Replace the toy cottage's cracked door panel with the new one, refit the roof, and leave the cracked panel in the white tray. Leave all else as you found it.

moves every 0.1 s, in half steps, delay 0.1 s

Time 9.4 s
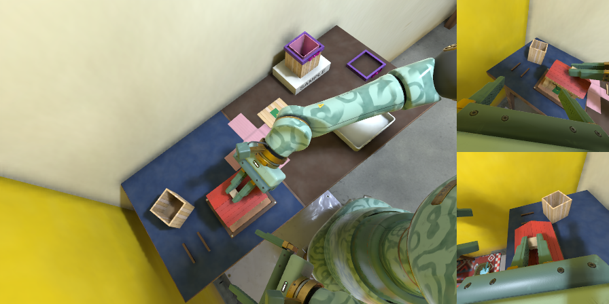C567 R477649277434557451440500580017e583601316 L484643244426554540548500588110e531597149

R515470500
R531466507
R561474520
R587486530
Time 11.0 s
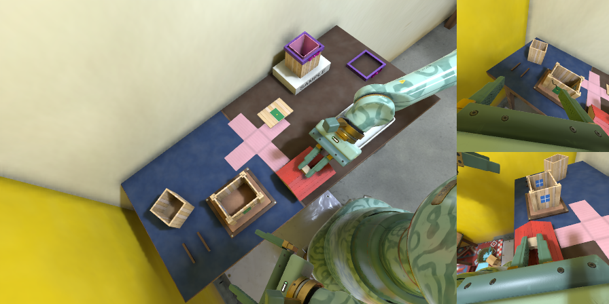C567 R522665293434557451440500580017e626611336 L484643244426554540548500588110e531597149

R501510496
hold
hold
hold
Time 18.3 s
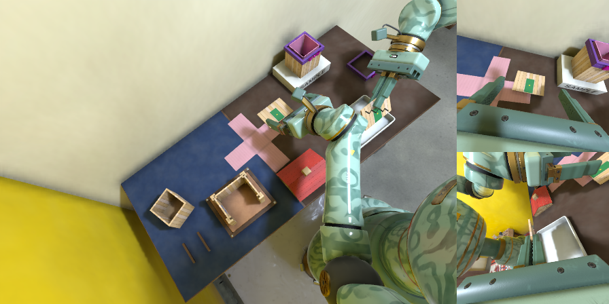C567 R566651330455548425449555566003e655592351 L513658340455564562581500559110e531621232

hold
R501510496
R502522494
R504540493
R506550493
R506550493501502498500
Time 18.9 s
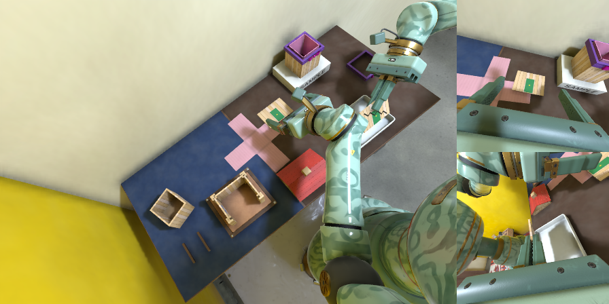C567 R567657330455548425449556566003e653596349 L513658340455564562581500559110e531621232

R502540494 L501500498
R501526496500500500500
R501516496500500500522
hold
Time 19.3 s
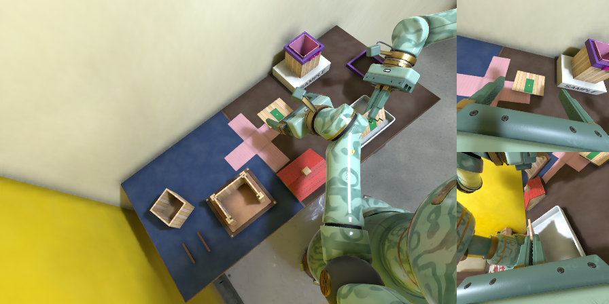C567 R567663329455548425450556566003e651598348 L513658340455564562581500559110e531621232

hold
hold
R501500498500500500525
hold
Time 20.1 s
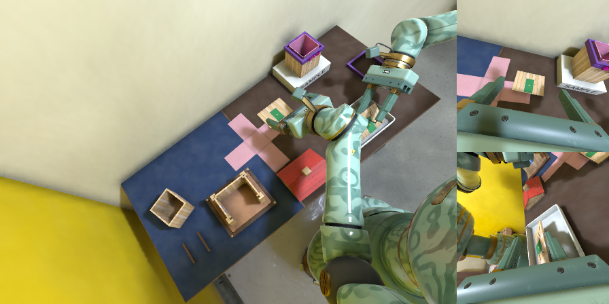C567 R567664330455548425450556566064e650598348 L513658340455564562581500559110e531621232

hold
hold
hold
hold
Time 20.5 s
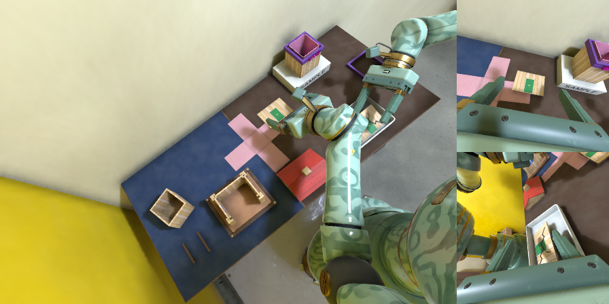C567 R567664330455547425450556566076e650598348 L513658340455564562581500559110e531621232

hold
hold
hold
R504496501 L496510501
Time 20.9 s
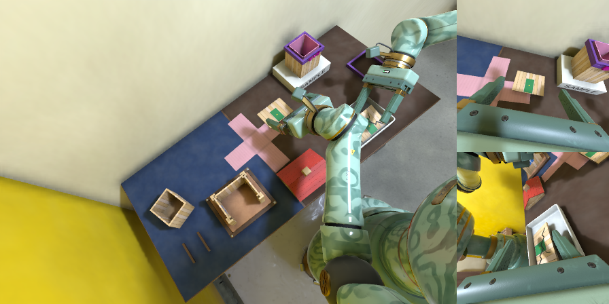C567 R567664330455547425450556566076e650598348 L513658340455564562581500559110e531621232

R508492509 L490520507501500498497
R514484523 L482534518
R520478531 L479546523499502498497
R516470532 L476552524
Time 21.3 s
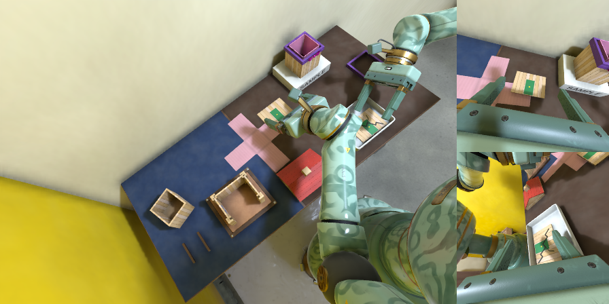C567 R569663332455547425450556566076e651597348 L511662342455565562581500559107e529620234

R507462525498500499500 L475548522
R490452512495502496500 L483540516
R479446500493504496500 L489530509
R477454493493504496500 L495518503
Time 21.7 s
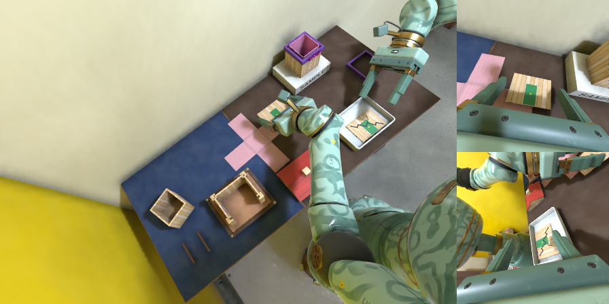C567 R569654338454546424452559565076e653592352 L506672348456565562581500558104e528615243

R483468493495502496500 L498510499
R491484495
hold
hold
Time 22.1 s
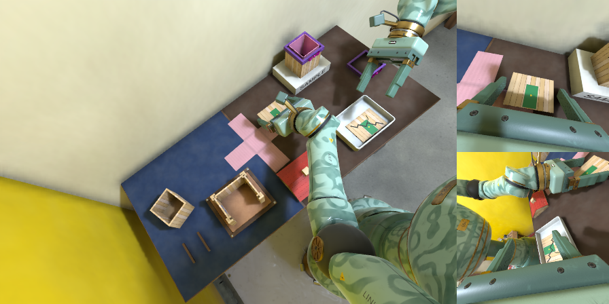C567 R566648338454545423454561564076e653591353 L506674349456565562581500558104e528615244

L499500496501500498460
L499500496501500498460
L501502496500500500460
L501502498500500500490
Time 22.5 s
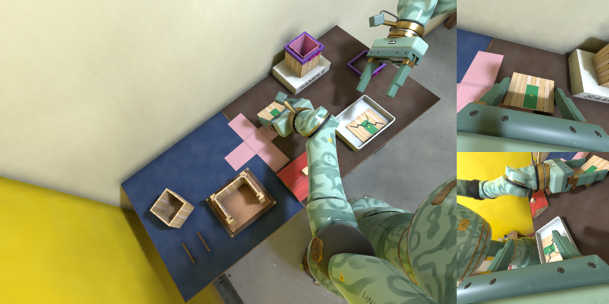C567 R566648338454545423454561564076e653591353 L505674349456565562581500558090e528615244

L501500496500500500490
R499500496 L499500496500500500490
hold
hold
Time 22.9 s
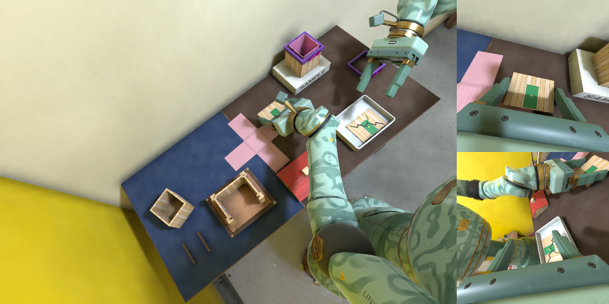C567 R566648338454545423454561564076e653591353 L505674349456565561581500558090e528615245

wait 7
R487496494496502499497 L499490496
R471490492493504496500 L499480496
R445482488486508492491 L500460492502502501500
R427474485481510488485 L503440484506504502500
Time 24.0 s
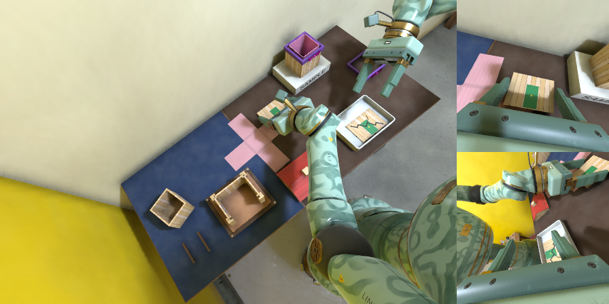C567 R560646337453542422457566561066e648593353 L505670349456565562581500558090e527616242

R416470482479512487500 L505424470509506505500
R411468482477512487493 L508418459514508508500e487520444
R411468482477514487500 L511418449518512511500e484518433
R411468482477514487493 L511420443519514512500e478514427
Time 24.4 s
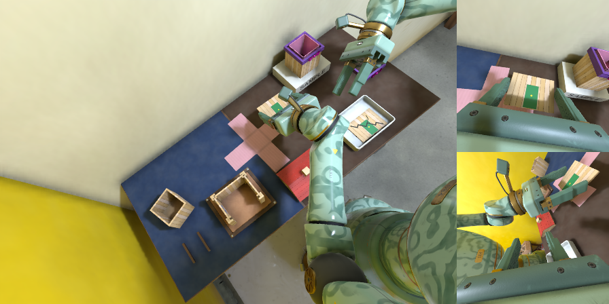C567 R545640335451534420467578553051e638595352 L507656343457559568584499554090e524619233

R411470482477514487500 L511426432523516513500
R413470483477512485492 L513432427525516514500
R417470484479512487500 L515436427525516514500
R427474485481512488500 L516442432523516513500
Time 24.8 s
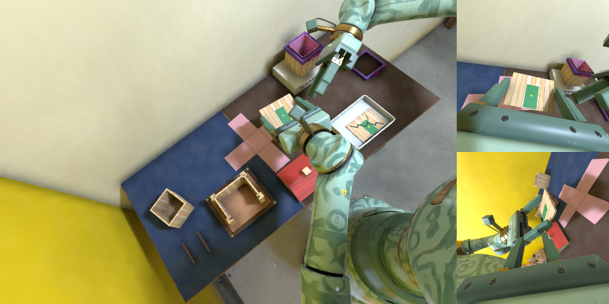C567 R524633332446525419481590540036e619596350 L509639327461542582590499543090e518621209

R450482487486508492500 L511458447518512511500
R469488491493506496500 L508474467512508508500
R487496494 L505488485
hold
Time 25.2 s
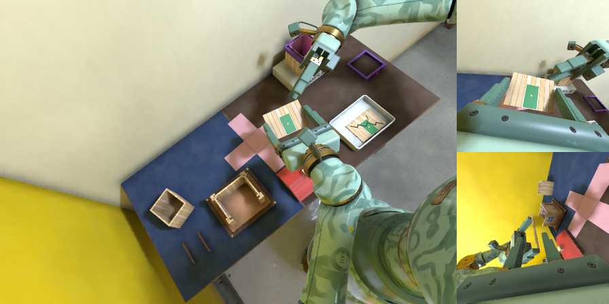C567 R516631331444521420487593534036e613596348 L511632320465532588593500537090e515620200

R501500496500500500500
hold
hold
hold
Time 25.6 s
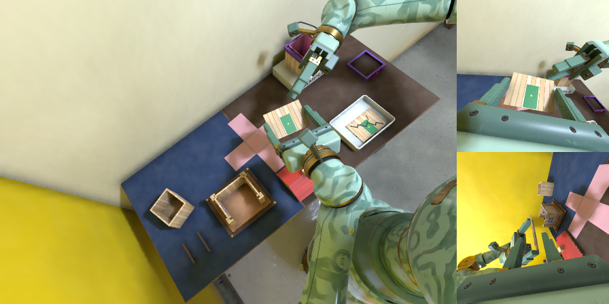C567 R516631331444521420487593534036e612596348 L511632320465532588593500537090e515619199

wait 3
L499504496
hold
L501502496
hold
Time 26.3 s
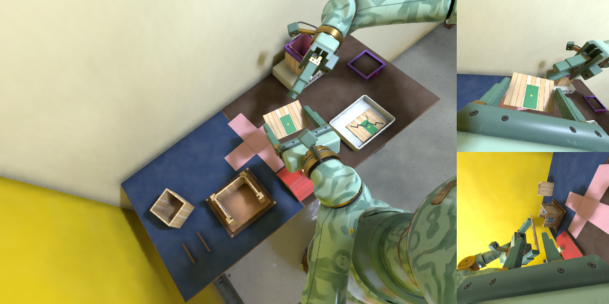C567 R516631331444521420487593534036e612596348 L511632320465532588593500537090e515619199

hold
R498502487
R490504476
R480510463498500499500
R472514452498502501500
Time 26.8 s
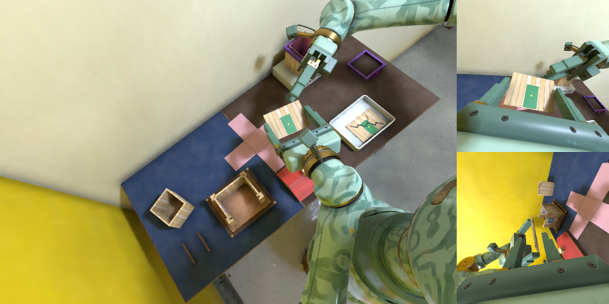C567 R514631329444521420486593534036e611597347 L511632320465532588593500537090e515619199

R473514450
R477510458
R484506470
R491504481
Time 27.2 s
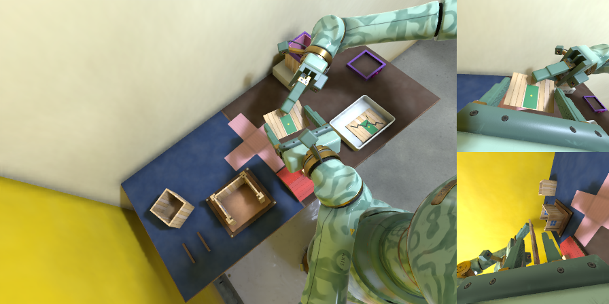C567 R508634320443519420486593533036e606599342 L511632320465532588593500537090e515619199

R499502489
hold
R503500497500500500500
R501500496500500500464
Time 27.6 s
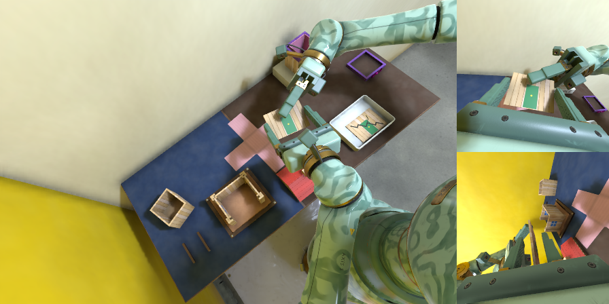C567 R508634319443519420486593533036e606600342 L511632320465532588593500537090e515619199

hold
hold
hold
hold
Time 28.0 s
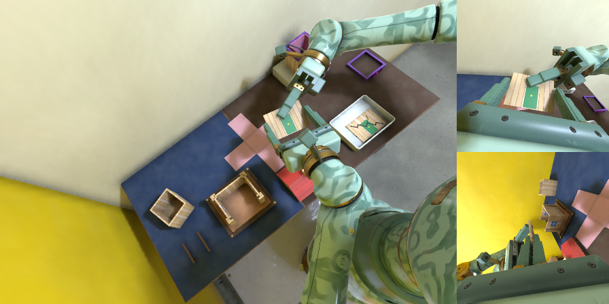C567 R508634319443519420486594532004e606600341 L511632320465532588593500537090e515619199

hold
L499502496500500500516
hold
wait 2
L502498492
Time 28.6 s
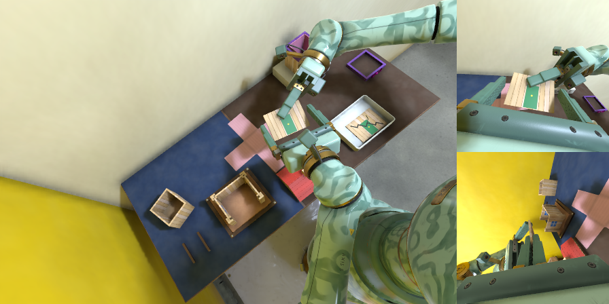C567 R508634319443519420486594533004e606600341 L511632320465532588593500537106e515619199

L506492485
L510488467
R502500492502500501500 L512484445
R497500482507498504500 L508492423498500499500
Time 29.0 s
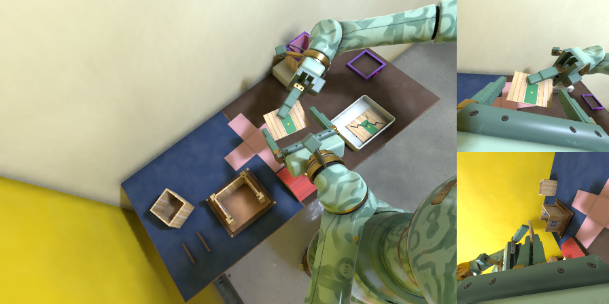C567 R508634319443519420486594533004e606600341 L512630316465532588593500537106e515619196

R489500468516496509500 L501508404496500499500
R481498453525496514500 L492522393494500498500
R477498443531494515500 L489528388494500498500
R476500441533494516500 L485532389493500496483
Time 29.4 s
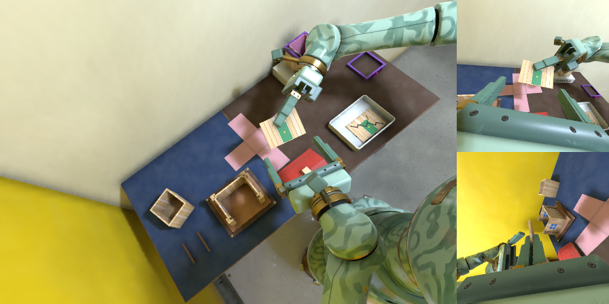C567 R504634313443526422478587544004e605600341 L512632296465536587593501537106e513613179

R476500441534492518500 L478536391493500496500
R475500443534492518500 L470542395492498498465
R475498443534494518500 L463550399492498498500
R473498442534494518500 L462550410492500498471
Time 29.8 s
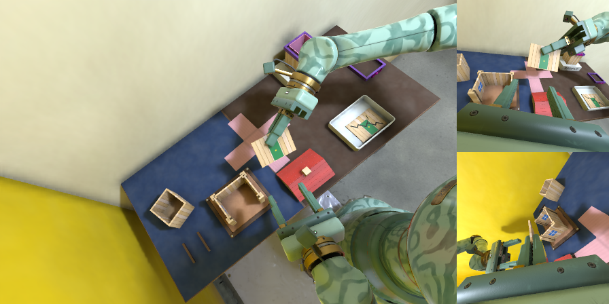C567 R499634302444537426465571562004e602600340 L507639275466541585593500537055e509599161

R473500442534494518500 L465544421494500498500
R473500442532494518500 L475532443496498499500
R475498443532492518500 L485520466496498499500
R475500443535492516500
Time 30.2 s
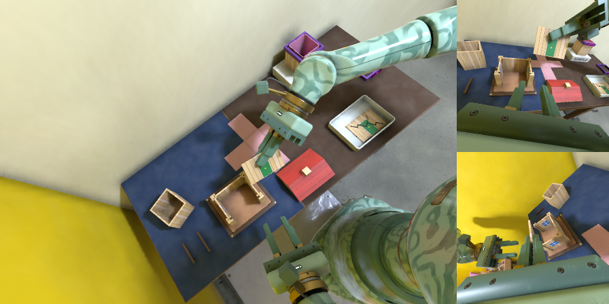C567 R492634289441547434453546575004e596597337 L501647261467545583593500537031e507587152

R473504442535494516500e464490479 L498504493500500500500
R473506442534494518500e466494473 Le503508503
R475510443534494518500
R476514447532494518500 L500502494
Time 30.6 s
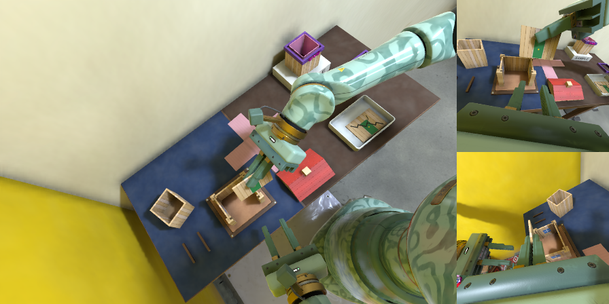C567 R486635278438555444444520581004e589595332 L500647261467545583593500537031e508587152

R477520451529494515500
R483522459524496511500
R491524472516498509500
R498522485507498504500
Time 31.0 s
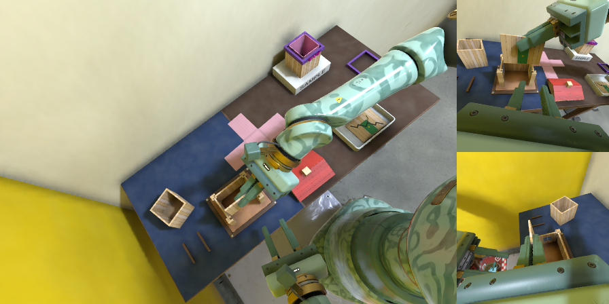C567 R482639270435558451441501581004e584595326 L500647261467545583593500537031e508587151

R502518494
R501510496
R503506497
hold
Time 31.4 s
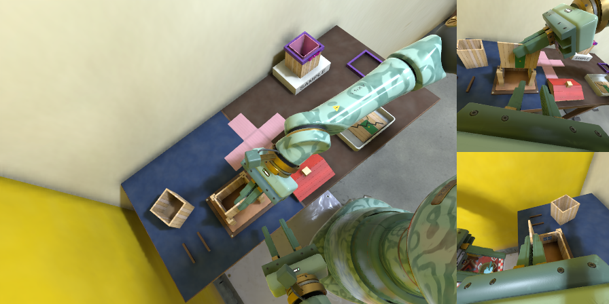C567 R482641270435558451440500580004e583596325 L500647261467546583593500537031e508587151

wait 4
R502500494502500501500
L500504494
hold
hold
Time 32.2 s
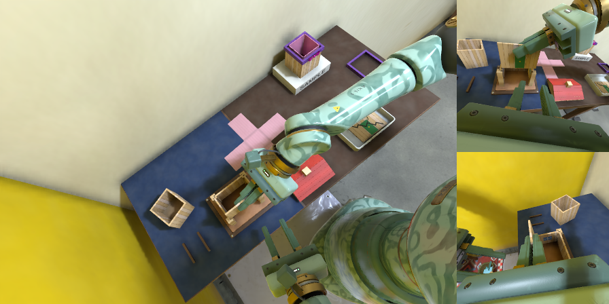C567 R482642270435558451440499580004e583596325 L500647261467545583593500537031e508587151

R503500497
hold
R503502497
R499504496499500502500
R498506493498500506500
R500508494
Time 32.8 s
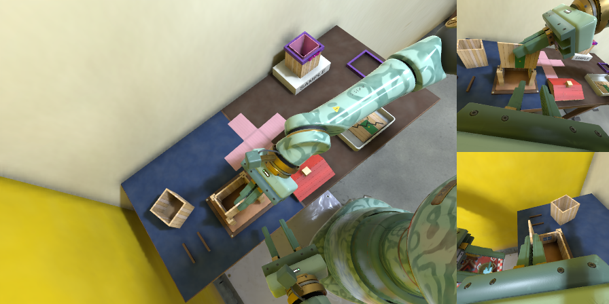C567 R482642270434557451440499580004e583596325 L500647261467545583593500537031e508587151

R502510494
R503510497
R504510495
R504510495
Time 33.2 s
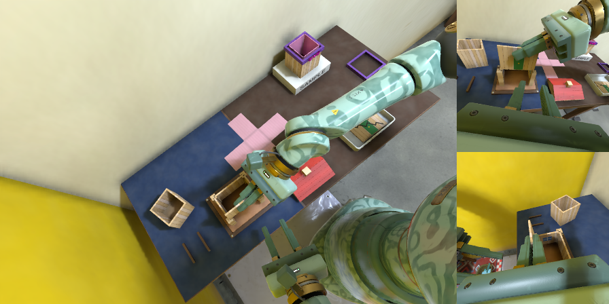C567 R481644270433556451440499580004e584598323 L500647261467545583593500537031e508587151

R504510495
R503510497
R503510497
R504506495
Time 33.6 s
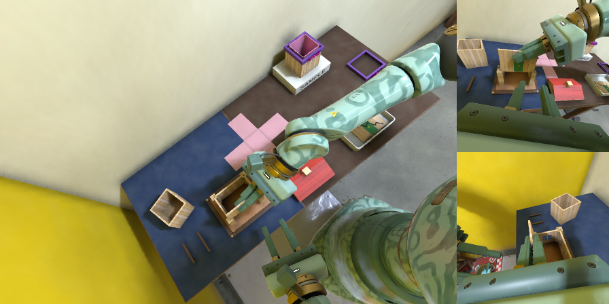C567 R481646270433556451440499580004e584598322 L500647261467545583593500537031e508587151

R504504495
hold
hold
R503510497 L499502489
R503522497 L498502485
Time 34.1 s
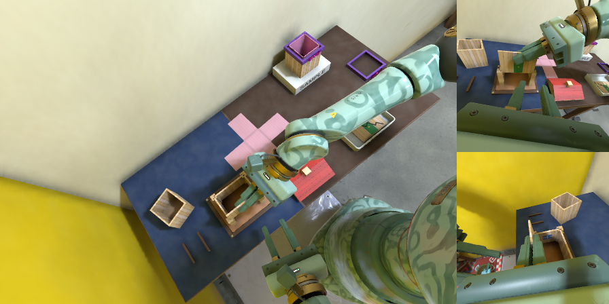C567 R481647269433556451440499580004e584599322 L500647261467545583593500537031e508586151

R504538495 L498502485
R506550495 L499502489
R506554495
R506550495 L500502494
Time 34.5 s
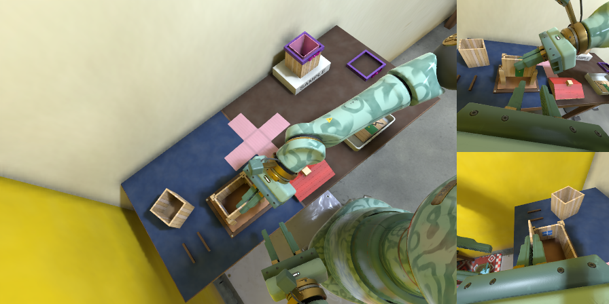C567 R481655269433555451440499580004e584601317 L500647259467546583593500537031e508585151

R506538495
R506524495500500500525
hold
R503500497
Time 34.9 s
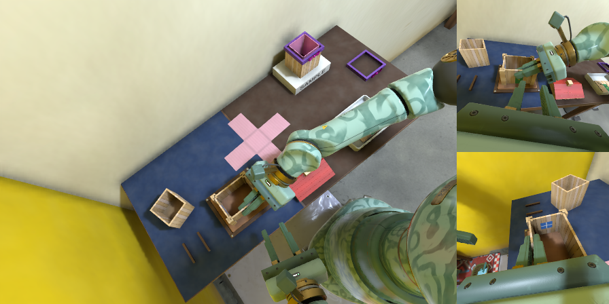C567 R482662269433555451440499580029e584603313 L500647259467546583593500537031e508585150

hold
hold
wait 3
R501498498
hold
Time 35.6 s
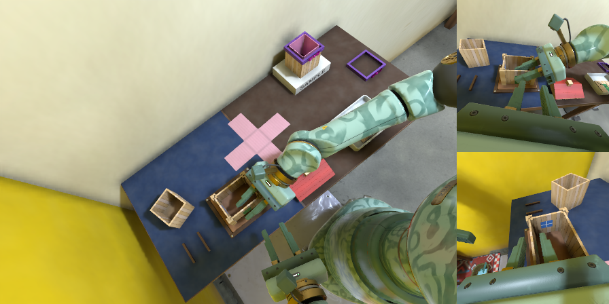C567 R482662269433555451440499580029e584603313 L500647259467545583593500537031e508585150

R503498497
hold
hold
R508486500
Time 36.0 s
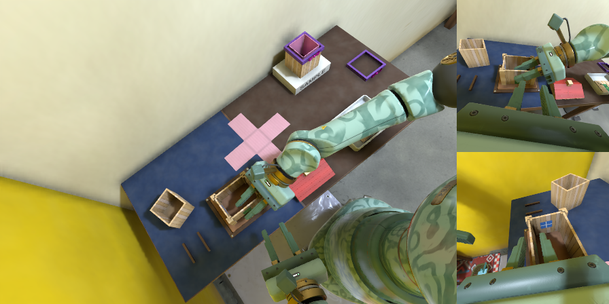C567 R481662270433555451440499580029e583603312 L500647259467545583593500537031e508585150

R515472505
R530452517
R547444531
R568448545
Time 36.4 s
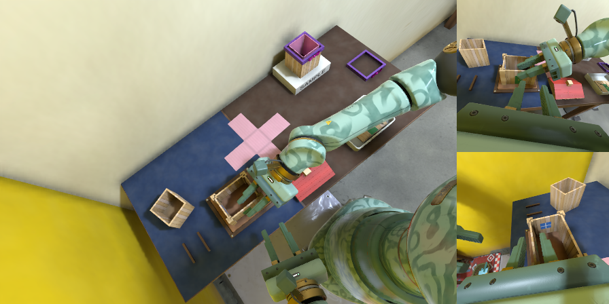C567 R485655273433555451440499580029e589601325 L500647259467545583593500537031e508585150

R585464552501500498506
R595486553
R599506552501498498506
R600520550501498498500
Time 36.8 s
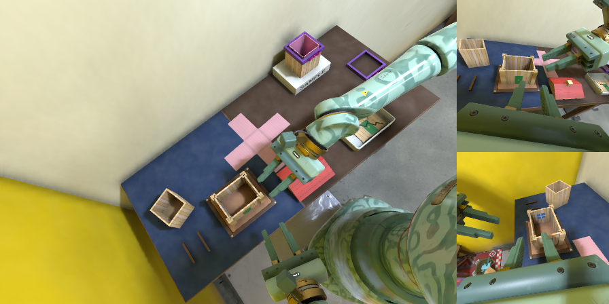C567 R502650284433556451441499581041e606601340 L500647259467545583593500537031e508585150

R600526550501498496505
R595526545
R586522540
R563518527
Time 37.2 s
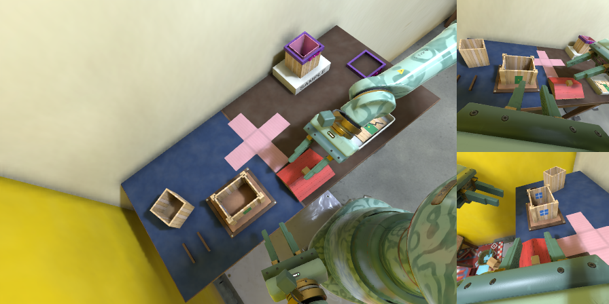C567 R519654294434557451440499580046e620600346 L500647259467545583593500537031e508585150

R540510514501500498500
R518504501
hold
hold
